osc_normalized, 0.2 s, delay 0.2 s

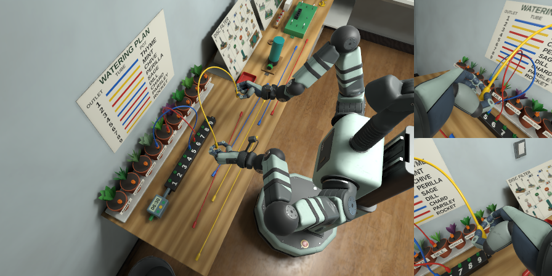R 539 -133 243, 72 61 -34, 65 -76 0, 2, tips 17 28 91, 15 47 92, 6 38 52, -9 36 46. L 539 132 244, 72 -61 -33, -64 -76 -1, 3, tips 16 -27 91, 15 -47 92, 6 -38 53, -8 -36 47. Base. Camera 396 579 1151, 18 -45 -88, -93 -36 -1

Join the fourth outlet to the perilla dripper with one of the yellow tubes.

[0.000, 0.000, 0.000, 0.000, 0.000, 0.000, 1.00, 0.000, 0.000, 0.000, 0.000, 0.000, 0.000, 0.000, 0.000, 0.000, 0.000, 0.000, 0.000, -0.002, -0.002, 0.000, 0.000, 0.000, 0.000, 1.00, 0.000, 0.000, 0.000, 0.000, 0.000, 0.000, 0.000, 0.000, 0.000, 0.000, 0.000, 0.000, -0.067, -0.057, 0.116]
